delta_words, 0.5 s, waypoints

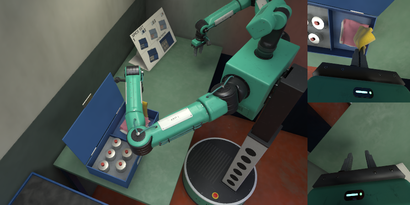R 298 1115 1320, 0 100 -1, -79 0 -62, 38. L -108 1058 859, 0 100 0, 37 0 93, 3. Base. Camera 2135, -1 78 62, 100 1 0

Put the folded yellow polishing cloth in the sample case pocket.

R right 0 tipaway 0 L down 14 near 1 tipaway 0 close 3 B500500500
